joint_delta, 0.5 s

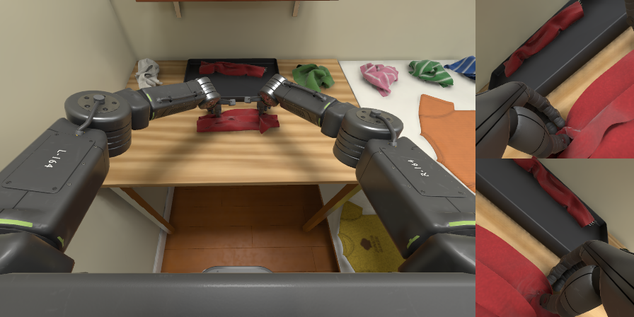R joints 70 11 -90 43 53 -42 49, 708 -87 869, 0 6 -100, 100 1 0, 11, tips 13 27 104, 18 50 105, 4 52 105, -10 48 102, -24 50 92. L joints 78 11 -109 49 61 -39 63, 693 75 870, 0 -6 -100, -100 -2 0, 8, tips 13 -29 105, 18 -50 106, 3 -49 106, -11 -49 102, -23 -50 92. Torso joints 780. Base. Head 0 57. Camera 126 0 1436, 54 0 -84, 0 -100 0

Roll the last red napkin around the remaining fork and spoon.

R500502499504498499503489t500507500i500492500m500490500r500489500l501490499 L501504499510494498508492t499491500i500511498m500511499r500511500l500510499
